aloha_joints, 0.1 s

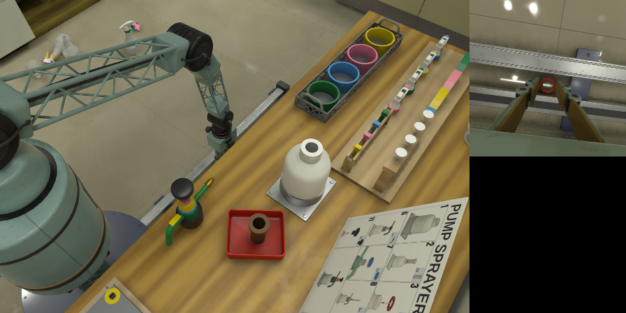R joints -3 106 63 0 10 -86, 769 42 31, 1 0 -100, 100 -1 1, 46. Torso joints 24. Base. Camera 21 -668 1597, 42 36 -83, 63 -78 -2
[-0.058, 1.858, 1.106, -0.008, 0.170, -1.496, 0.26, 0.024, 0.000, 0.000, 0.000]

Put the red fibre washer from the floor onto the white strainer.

[-0.060, 1.799, 1.189, -0.007, 0.153, -1.496, 0.23, 0.024, 0.000, 0.000, 0.000]
